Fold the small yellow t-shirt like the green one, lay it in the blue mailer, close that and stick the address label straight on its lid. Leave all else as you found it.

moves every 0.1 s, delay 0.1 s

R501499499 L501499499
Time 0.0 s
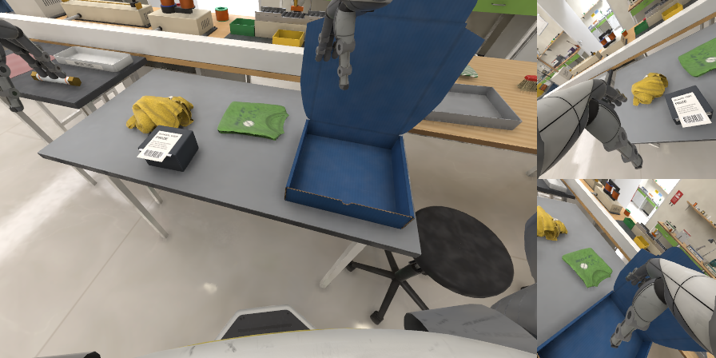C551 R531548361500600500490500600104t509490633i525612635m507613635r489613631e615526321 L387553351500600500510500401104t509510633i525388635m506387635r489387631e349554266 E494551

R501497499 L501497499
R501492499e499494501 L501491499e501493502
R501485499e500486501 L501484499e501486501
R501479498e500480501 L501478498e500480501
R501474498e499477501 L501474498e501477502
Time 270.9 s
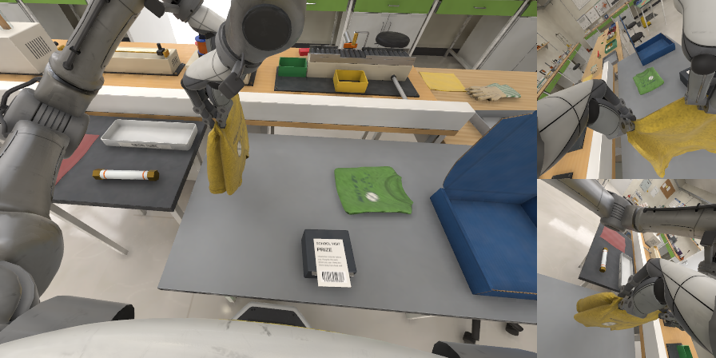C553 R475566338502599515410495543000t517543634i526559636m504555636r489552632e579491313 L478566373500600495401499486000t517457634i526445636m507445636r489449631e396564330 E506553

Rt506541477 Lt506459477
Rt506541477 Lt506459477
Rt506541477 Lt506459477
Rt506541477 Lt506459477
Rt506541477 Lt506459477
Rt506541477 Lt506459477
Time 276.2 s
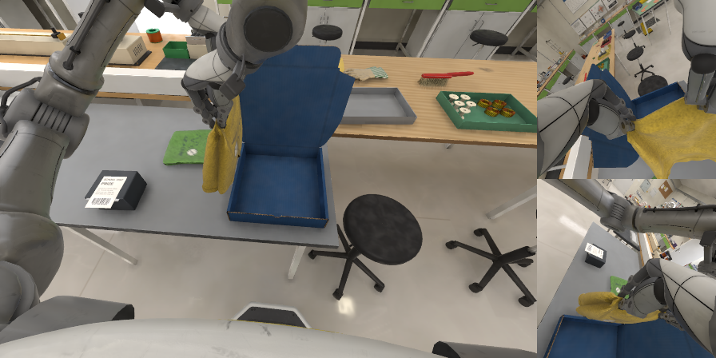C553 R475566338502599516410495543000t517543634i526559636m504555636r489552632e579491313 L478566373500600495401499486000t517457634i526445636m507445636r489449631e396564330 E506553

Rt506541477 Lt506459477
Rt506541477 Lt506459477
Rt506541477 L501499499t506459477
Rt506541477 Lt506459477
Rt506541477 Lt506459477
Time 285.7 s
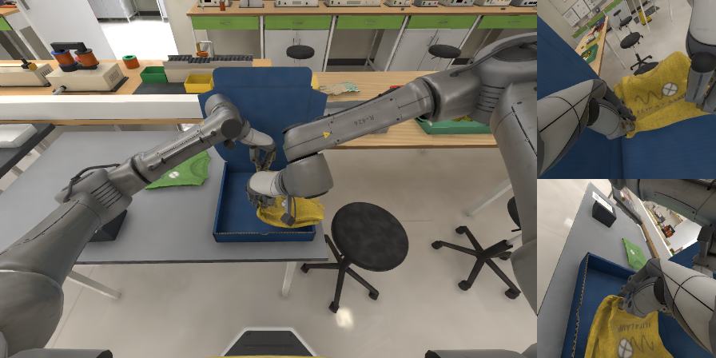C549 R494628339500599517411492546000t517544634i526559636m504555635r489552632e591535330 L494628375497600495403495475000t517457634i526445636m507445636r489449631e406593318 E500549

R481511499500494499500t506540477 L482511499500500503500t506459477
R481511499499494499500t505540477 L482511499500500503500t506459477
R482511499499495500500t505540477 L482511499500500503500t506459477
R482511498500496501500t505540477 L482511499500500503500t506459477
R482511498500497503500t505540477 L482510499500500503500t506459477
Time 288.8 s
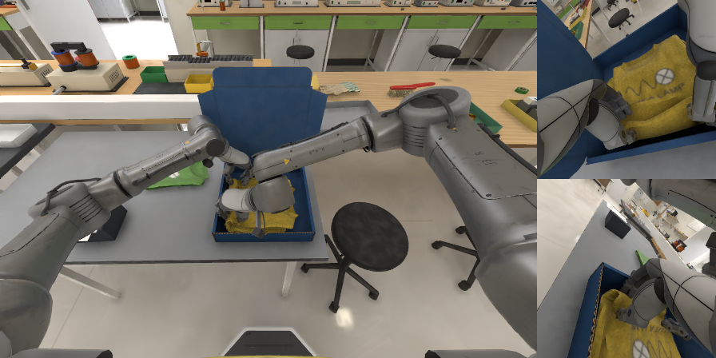C549 R472646339489598516407484534030t515527634i525573635m507573635r489572631e575556335 L472646375483598495405482476030t515474634i524427635m507427635r489428632e396596311 E500549

Lt501495500i500499500r500501500
Ri500499500m500499500 Lt501491499i500501500m500502500r500504500
Lt501487497i500505499m500503499
Rt500504499i500499500r500497500 Lt501487497i500506499m500504499
Rt501509498i500495499m500498499r500495500 Lt500494498r500503499
Rt501511497i499494498m500497499 Lt499500500i500501500m500501500
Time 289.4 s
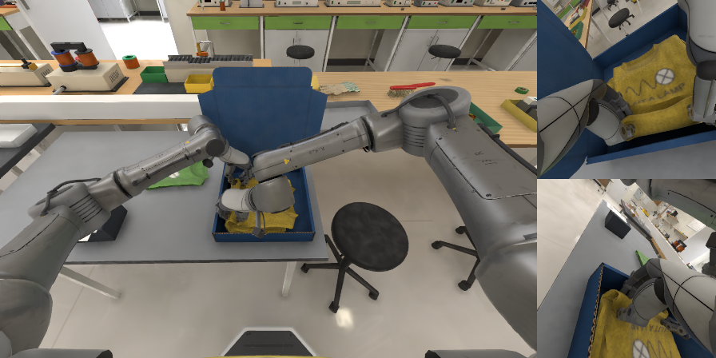C549 R471646339489598516407484534026t515530634i525572635m507572635r489572631e575556335 L472646375483598495405482476013t517460632i525432634m506431635r489431632e396596311 E500549

Rt500507499i499496499 Lt499503501i500499500
Rt499501500i500499500m500499500r500498500 Lt499504502i500498501r500501500
Rt499497502i500502501 Lt499504502i500498501
Rr500498500 Lt499503501r500501500
R501498498t499497501r500499500 L500497499
R501492498t499497500i500502500m500501500r500502500 L500491499t499503500i500499500m500498501r500498500
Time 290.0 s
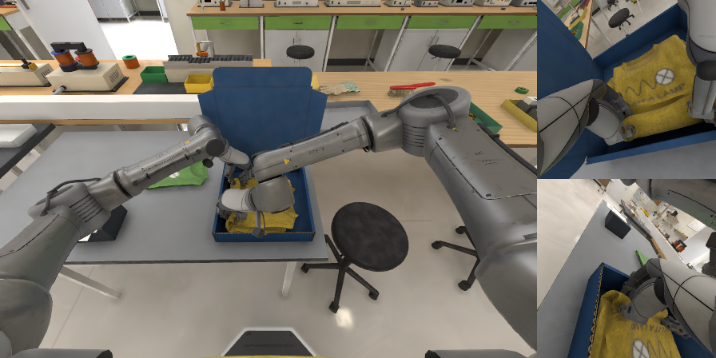C549 R471646339489598516407484534017t516536634i524568635m507569634r489566631e575556335 L472646375483598495405482476017t516464634i525430635m506432635r489434631e396596311 E500549

R501484499t499494500i501504500m500503500r500507500 L501483499t499506500i500497500m500496500r500494500
R501477499500500499500t499493501i501505501m500504501r500508500 L501476498t499507500i500496500m500495500r500492500
R502473498500501499500r500506500 L501474498500499499500t499506500m500496500
R504473498500503499500 L502474497501497498500
R507475498500505498500t500499500 L503475497503494496500
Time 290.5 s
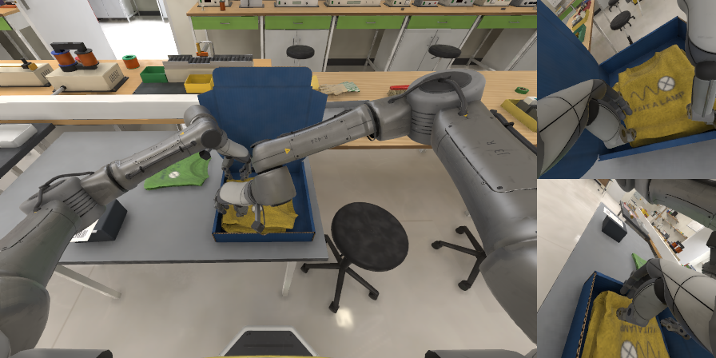C549 R472637339490598516407485534029t515529634i525574636m507573635r489573631e576548335 L472637374483598495405483475028t515471634i525427635m506427635r489427631e394593312 E500549

R512478496500506497500 L503478496504492495500
R518480495499507497500 L504481494504491494500
R522481495499507498500 L505484493504491494500e492503492
R525483494500507498500 L506485494505490494500
R526486494500507497500e515484494 L506487494505490494500
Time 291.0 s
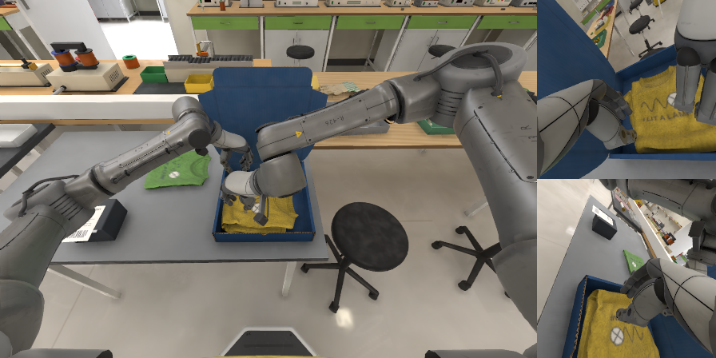C549 R480625337495599516411489545030t515528634i525574636m507573635r489574631e581539333 L474625373493600500408494461030t515472634i525426635m506426635r489426631e389593309 E500549

R526487494499507497500 L506489493504491494500
R526488494499507500500 L505490494502492496500
R527488493499507502500 L505490495501492498500
R529489493499507502500 L506491496501492498500
R529489493499507502500 L506491495501492498500
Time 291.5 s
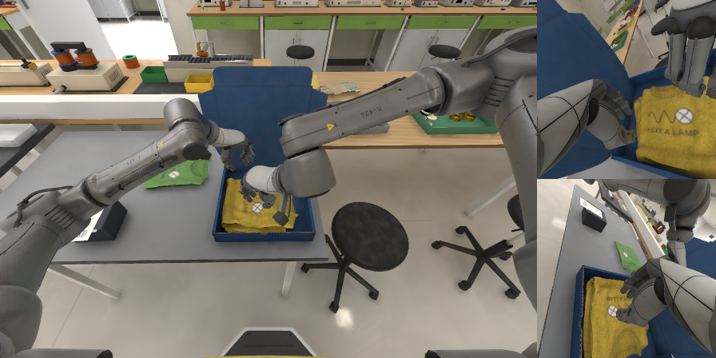C549 R494617334498599515418490557030t515528634i525574636m507573635r489574631e594533329 L477619370501600506417504445030t515472634i525426635m506426635r489426631e388596305 E500549

R530490492500507502500 L505491495501492498500
R531490492500507503500 L504491495501493498500
R532491492499507503500 L504492496501493498500
R533492491499507502500 L505492496501492498500
R534492491499507502500 L505493495501492498500
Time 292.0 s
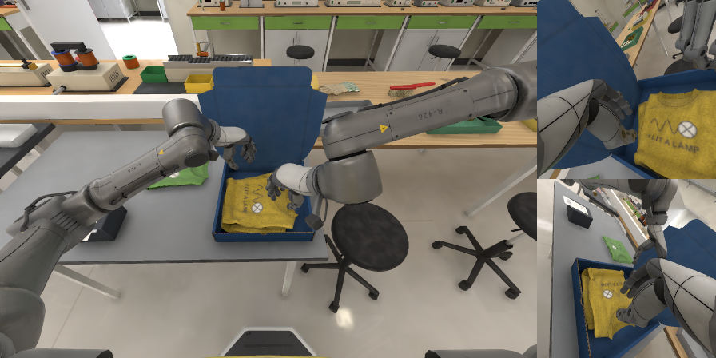C549 R511612331495599515427486567030t515528634i525574636m507573635r489574631e611531319 L479614369505600508426509434030t515472634i525426635m506426635r489426631e389599304 E500549

R534492491499507502500e531491471 L505494495501493498500
R532494491499507502500e529491471 L504495496500493499500
R528495492499506502500e533512468 L503496496500494499500
R523497493499504502500e540543463 L503497497501495499500
R519498495500503501500e534561465 L503498497501496499500
